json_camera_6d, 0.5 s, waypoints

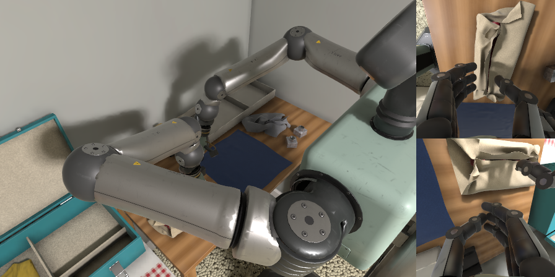R -65 106 1060, -26 86 44, -67 16 -72, 0, tips 0 -6 144, 23 2 146, 0 8 147, -23 2 146. L -50 204 965, 0 71 71, -70 -50 51, 32, tips 0 26 145, 23 -25 146, 0 -25 146, -23 -25 146. Base. Camera 886, -3 -72 -69
{"right": {"position": [-0.065, 0.106, 1.060], "rotation": [0.693, 0.485, -0.534, -0.671, 0.162, -0.724], "gripper": 0.000, "thumb": [0.000, -0.006, 0.144], "index": [0.023, 0.002, 0.146], "middle": [0.000, 0.008, 0.147], "ring": [-0.023, 0.002, 0.146]}, "left": {"position": [-0.050, 0.204, 0.965], "rotation": [-0.717, 0.494, -0.492, -0.697, -0.505, 0.509], "gripper": 0.032, "thumb": [0.000, 0.026, 0.145], "index": [0.023, -0.025, 0.146], "middle": [0.000, -0.025, 0.146], "ring": [-0.023, -0.025, 0.146]}, "base": [0.000, 0.000, 0.000]}

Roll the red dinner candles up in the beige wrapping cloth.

{"right": {"position": [-0.065, 0.106, 1.060], "rotation": [0.693, 0.485, -0.534, -0.671, 0.162, -0.724], "gripper": 0.000, "thumb": [0.000, -0.005, 0.144], "index": [0.023, 0.002, 0.146], "middle": [0.000, 0.005, 0.146], "ring": [-0.023, 0.001, 0.146]}, "left": {"position": [-0.041, 0.202, 0.984], "rotation": [-0.717, 0.495, -0.491, -0.697, -0.488, 0.526], "gripper": 0.024, "thumb": [0.000, 0.022, 0.144], "index": [0.023, -0.020, 0.146], "middle": [0.000, -0.021, 0.146], "ring": [-0.023, -0.021, 0.146]}, "base": [0.000, 0.000, 0.000]}
